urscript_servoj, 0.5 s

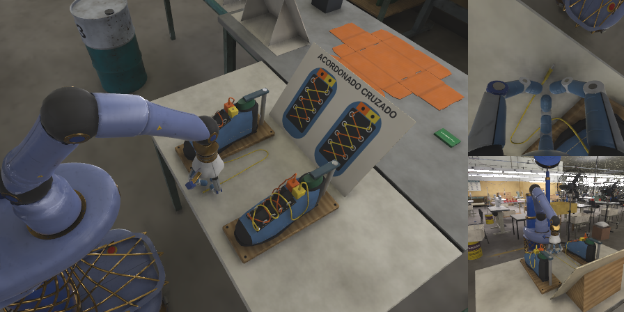R joints 44 37 38 108 -32 46 -79, 488 -114 15, -1 -1 -100, -1 100 -1, 15, tips 0 -15 132, 13 7 133, -13 8 132. Torso joints 460. Base. Camera 282 -612 856, 31 53 -79, 86 -51 0
servoj([0.7671, 0.6468, 0.6585, 1.8891, -0.5532, 0.7992, -1.3828])
rq_move(229)
set_thumb([0.000, -0.015, 0.132])
set_index([0.013, 0.007, 0.133])
set_middle([-0.013, 0.008, 0.132])
set_torso([0.460])
set_base([0.000, 0.000, 0.0000])

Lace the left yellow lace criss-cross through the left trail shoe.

servoj([0.7866, 0.6452, 0.6508, 1.9255, -0.5576, 0.7604, -1.3833])
set_index([0.014, 0.007, 0.133])
